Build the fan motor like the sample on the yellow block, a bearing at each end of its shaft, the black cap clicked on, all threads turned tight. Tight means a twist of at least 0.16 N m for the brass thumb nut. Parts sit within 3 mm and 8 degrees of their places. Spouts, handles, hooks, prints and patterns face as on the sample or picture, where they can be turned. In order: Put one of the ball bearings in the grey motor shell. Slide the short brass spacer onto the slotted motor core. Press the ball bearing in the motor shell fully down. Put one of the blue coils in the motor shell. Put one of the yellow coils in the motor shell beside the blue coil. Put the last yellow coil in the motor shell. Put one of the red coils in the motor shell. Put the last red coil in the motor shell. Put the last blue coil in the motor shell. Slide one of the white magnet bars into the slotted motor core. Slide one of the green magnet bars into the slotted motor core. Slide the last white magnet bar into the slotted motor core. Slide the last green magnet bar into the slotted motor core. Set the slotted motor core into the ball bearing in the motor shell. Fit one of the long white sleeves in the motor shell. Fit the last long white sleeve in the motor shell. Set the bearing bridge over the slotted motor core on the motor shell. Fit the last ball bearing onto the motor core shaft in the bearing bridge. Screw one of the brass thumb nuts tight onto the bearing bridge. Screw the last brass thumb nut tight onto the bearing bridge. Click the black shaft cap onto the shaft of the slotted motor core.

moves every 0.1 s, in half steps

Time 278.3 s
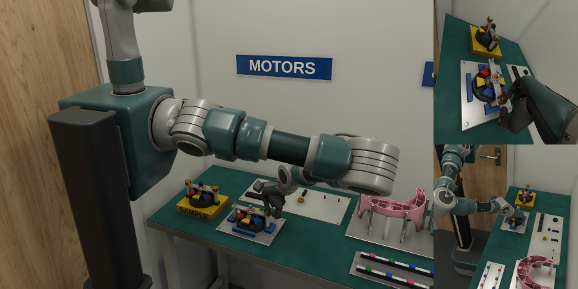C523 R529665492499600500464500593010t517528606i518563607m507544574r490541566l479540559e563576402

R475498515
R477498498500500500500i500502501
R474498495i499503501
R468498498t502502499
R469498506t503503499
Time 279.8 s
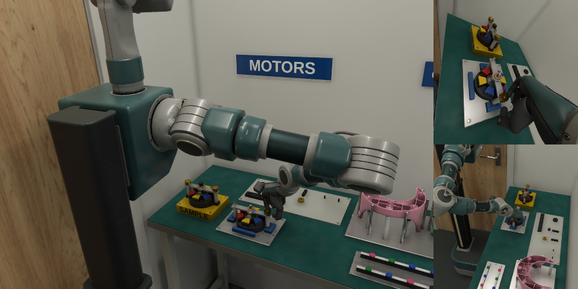C523 R530665490499600499464500593012t517528607i517567608m507544574r490541566l479539559e563575400

R478500535i501495499
R477498516i500498500
R479498497i500501500
R473498493t502503499
R468498498
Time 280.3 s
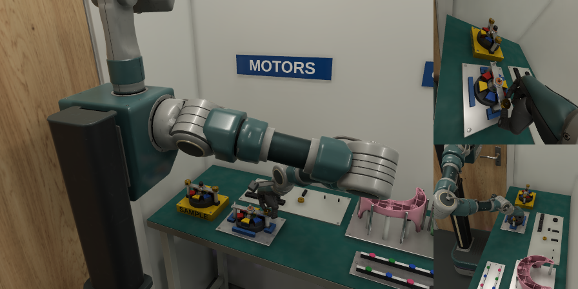C523 R526665491499600499464501593013t516526607i518565608m507544574r490541566l479540559e563578403

R469498508
R482498501t502504498
R502498477
R518500464t500504498
R516500481t500501499
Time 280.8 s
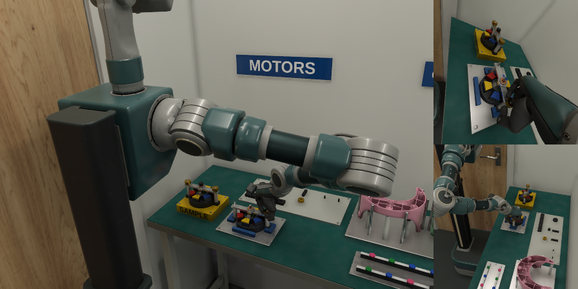C523 R525665488499600500464500593010t519530606i518567608m507544574r490541566l479540559e563576401

R513500503t499499500
R519500509t499498501
R524500504
R521500494i499497500
R510500499i500496499
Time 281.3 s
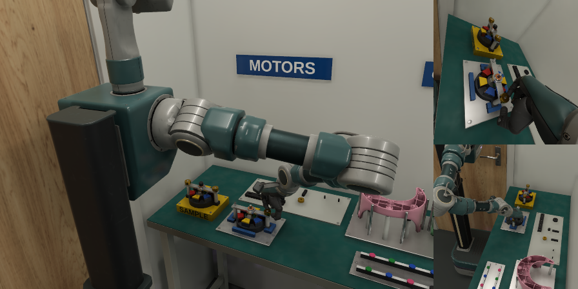C523 R530665489499600500464500593013t518528606i517569609m507544574r490541566l479540559e563575400

R492502525e505514519
R478502535i501495498e506524530
R477498516i500498499
R476498496i500501500
R471498493
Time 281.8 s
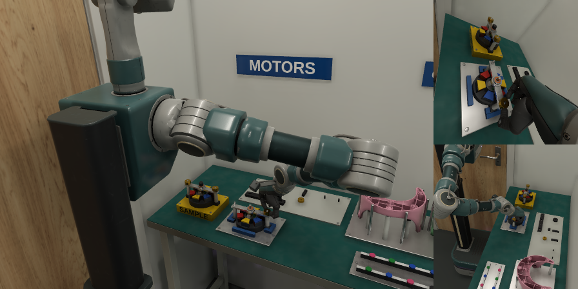C523 R527665492500600499464501593012t515527607i518565607m507544574r490541566l479540559e564578403

R468498498t503502499
R469498508t503503499
R482498503t502503498
R502498477t500504498
R518500464
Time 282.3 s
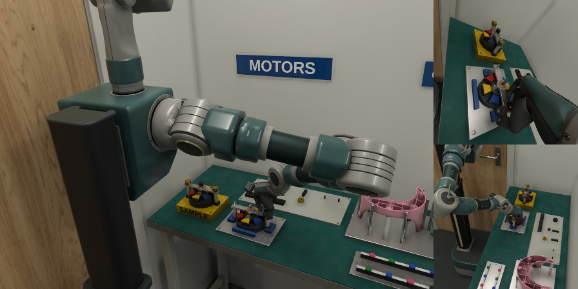C523 R524665489499600499464500593010t519529606i518565607m507544574r490541566l479540559e563578403

R516500481t499501499
R513500503t499499500
R519500508
R521500503t499499501
R521502492i500497500
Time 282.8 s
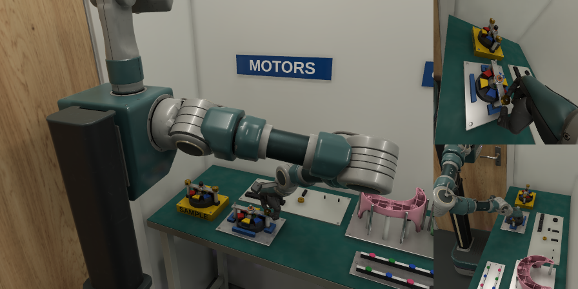C523 R528665489499600500464500593012t517529606i517568608m507544574r490541566l479540559e563575401

R510502499
R492500525i500495499
R478500535
R477500516i500499499
R478498495i500501500
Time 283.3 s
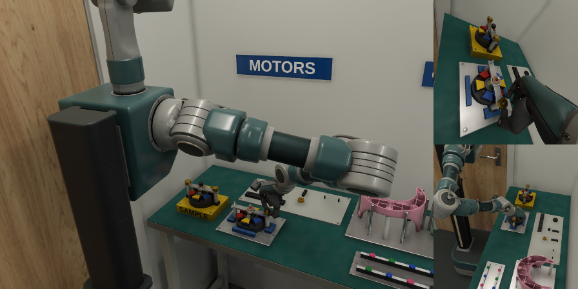C523 R528665493500600499464501593012t515527607i518564607m507544574r490541566l479540559e564578404

R473498493t502502499
R469498500t503502499
R469498508t504502499
R480498503t503503498
R500498477t501504498
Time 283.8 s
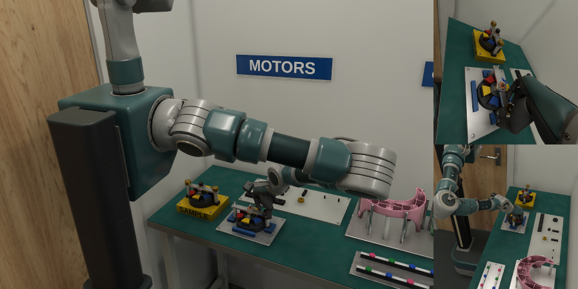C523 R523665492499600500464500593012t519527607i518565608m507544574r490541566l479540559e564579404

R516498465
R518500481t499501500
R515500502t499499501
R521500509t499499501
R526500505t499499500
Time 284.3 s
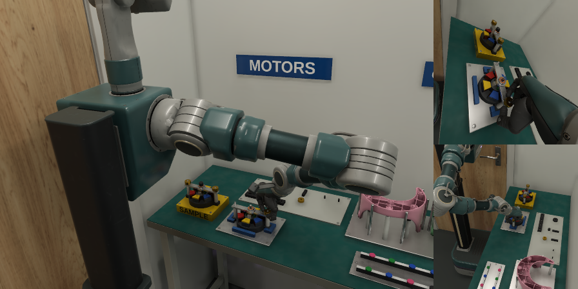C523 R527665489499600500463500593012t518529606i518568608m507544574r490541566l479540559e563576401

R528502497t499499500i499497499
R517502495
R508500506i500495498
R496498516i501495498
R488498516i500496499
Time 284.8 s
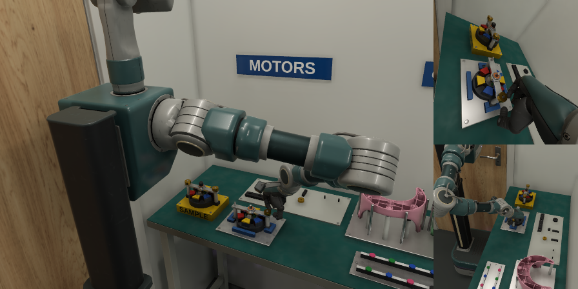C523 R530665491499600499464500593011t517528606i518564607m507544574r490541566l479540559e563576402

R486498508i500499500
R490500503i500501501
Ri500502501
hold
hold
R491498496t500498500i500502500
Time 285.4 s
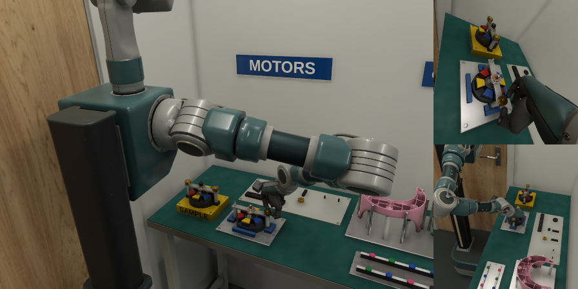C523 R529665492499600499464500593011t517528606i518565608m507544574r490541566l479540559e564577402

R484498494
R484498494
R489498497
R493500498
hold
R496500499
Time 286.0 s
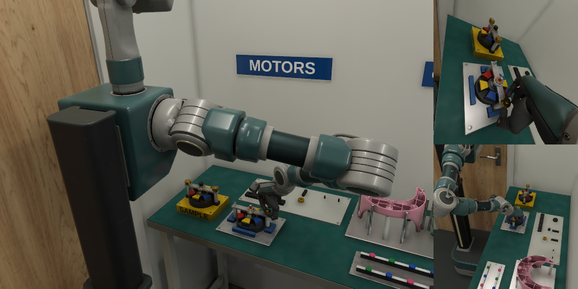C523 R527665491499600499464500593014t517526606i518567608m507544574r490541566l479540559e563577402

hold
Rt500503500i500497500
Rt500505500i500495500
Ri500495500
Rt500499500i501495500
Rt500501499i500498499
Rt500507497i501493496m500500498r500500498l500500499
Rt501513494i502488493m500500497r500500497l500500497
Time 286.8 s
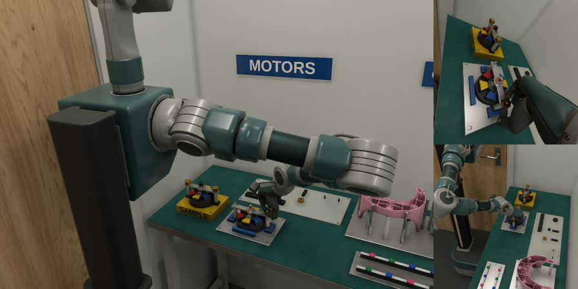C523 R527665491499600499464500593009t517528606i518562608m507544574r490541566l479540559e563577402

Rt502515494i503487493m500500497
Rt501513494m500500497r500500497
Rt501509496i502491496m500500497r500500497l501501498
Rt501510495i501490495m500500497l501501498
Rt501511495i501488494m500500497r500500497l501501498
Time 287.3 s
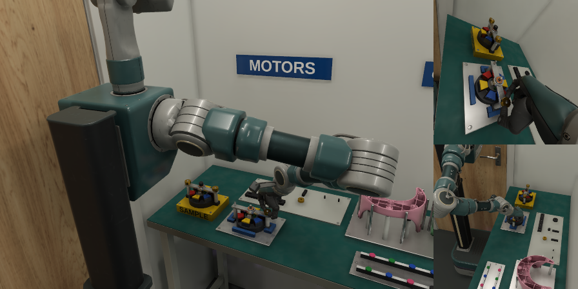C523 R527665491499600499464500593008t517530607i519562608m507544568r490541561l479540555e563577402

R496500499500502500500t501513494i501487493m500500497l500500498
R496500499500514500500t502514493i502486492m500500497r500501497l500500498
R496500499500530500500t502514493i502485492m500500497l500500498
R498498499500538500500r500501498
R496498499500538500500m500501498r499501498l500501499
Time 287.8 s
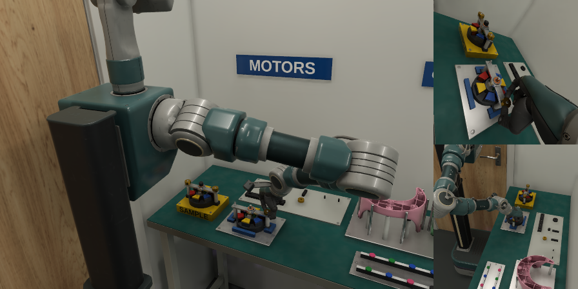C523 R527665491499600500481500598007t516530607i519562608m507544564r490541558l479541552e563578401

R498498501500538500500
R498498501500538500500
R498498501499538498500
R498498499498540499500
R498498499498540501500
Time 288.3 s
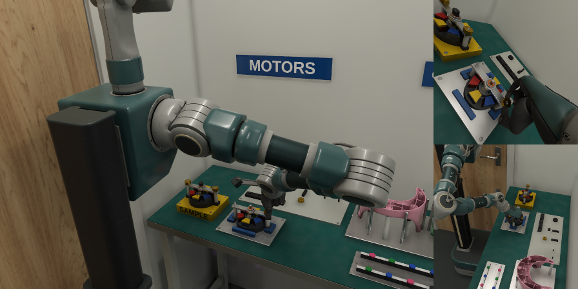C523 R527665491499600500516500599008t516530607i518562608m507545563r490542556l478541551e562582401

R498500499500536500500
R498498501500528500500
R498498501498518501500
R498500501498514501500t505515492r500501499l500500499e502502508
R498500499500514500500
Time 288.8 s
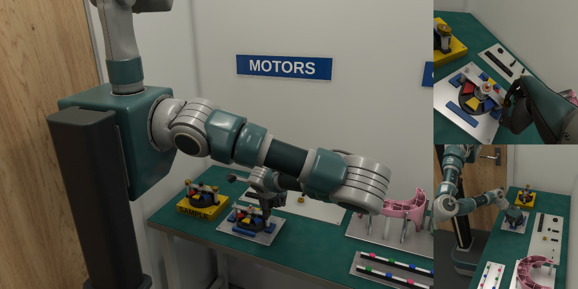C523 R527665491499600500538500593008t515530607i518562608m507545563r490542556l478542551e561586403

R499498498499514498500
R498498499498514499500
R498498499498524501500
R498498499500532500500
R498498499500498500500
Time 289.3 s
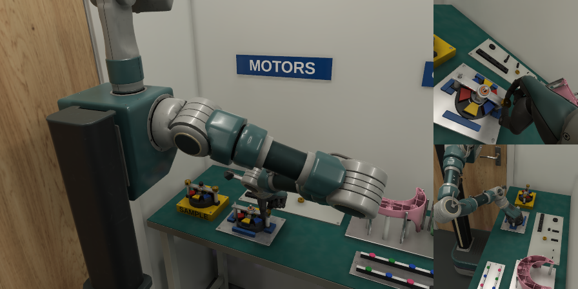C523 R527665491499600501554500584008t515530607i519562608m507545563r490543556l478542551e560591405

hold
hold
hold
hold
R498498501500506500500
R498498499500512500500
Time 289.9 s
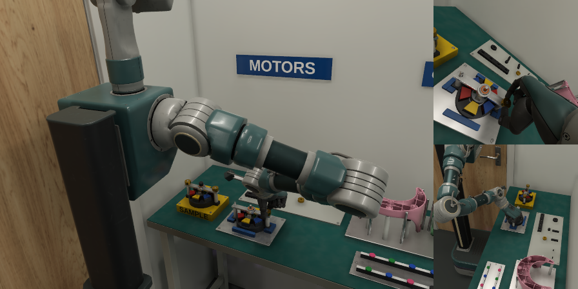C523 R527665491499600501550499587008t516530607i518562608m507545563r490543556l478542551e561589404

R498498499498514501500
R498498501498514501500
R498498501500512500500
R498500499500498500500t507515492i502486492
hold
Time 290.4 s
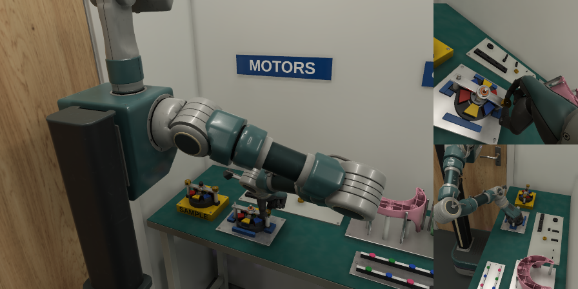C523 R527665491499600501554499584008t515530607i518562608m507545563r490543556l478542551e560591405

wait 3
R498498499t505513494i502488494
R498496499t502506498i501495498
R498494499t500499500i500501500
R498490501
R498480501t500498500i500502500
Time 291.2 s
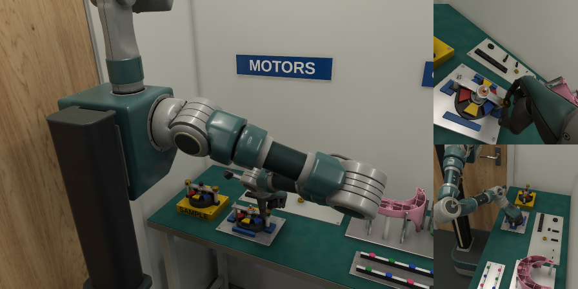C523 R527664490499600501554500584010t516529608i518563609m507545563r490543556l478542551e560590404

R499470504t500497500i500502500
R513468519500492500500t499495499i499505499m500500501
R532474537500480500500t500493500i499508499m500499505r500499502l500499501
R554486556498464501500t501496499m500500506r500498506l501498505
R566496571498452501500m500500506r500498505l500499504
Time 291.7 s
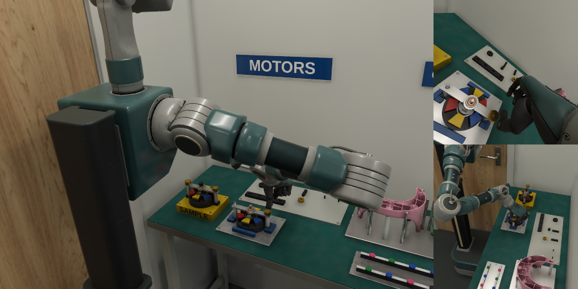C523 R533658498499600500541501591020t516522607i517571608m507544567r490542558l478540552e562585405

R574500578500444500500i500501500m500500506r500497505l501499506
R572502576502442499500m500499505r500499505e512490538
R563512568502446499500l501499504e511496551
R557524559502452499500r500501503l500500502
R549536553502454499500m500500501
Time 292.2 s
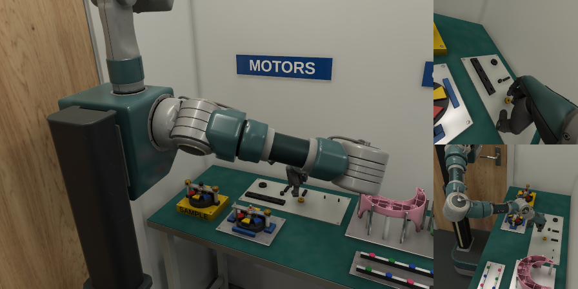C523 R552661517499600498493502600020t517522606i517572608m507543573r490540565l479539559e565584417

R544546548501458498500l500500501
R536550542501464498500
R530546534502474499500
R520532522502484499500
R508516508
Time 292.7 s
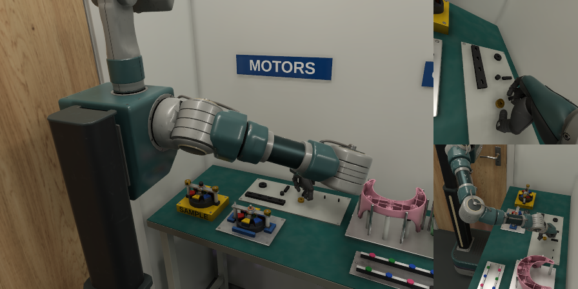C523 R562673527499600499466501594020t517522606i517572608m507543574r490540566l478539560e563593431

R500502500499498498500
R496498499
hold
R494502502
R490510503502498499500
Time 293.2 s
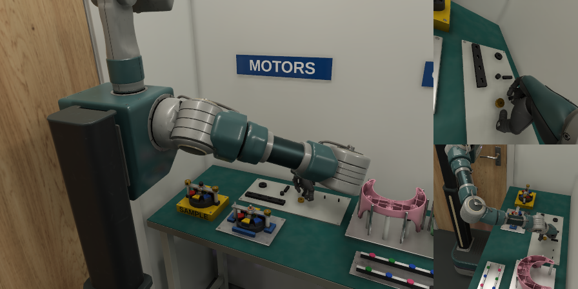C523 R562674528500600499465501594020t517522606i517572608m507543574r490540566l478539560e562594432

R488518503
R492522502
R496522501
R498516499
R498510499
